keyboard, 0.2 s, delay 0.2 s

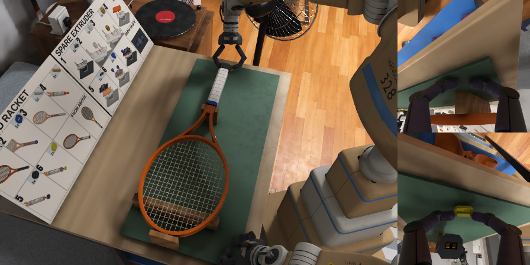R 127 953 989, 0 85 -53, 100 0 0, 28, tips 0 -23 130, 0 21 130. L 95 965 287, -39 82 42, -73 0 -69, 18, tips 0 17 130, 0 -17 130. Base. Camera 975, 0 82 58, 100 0 0

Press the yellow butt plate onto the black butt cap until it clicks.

R> x15
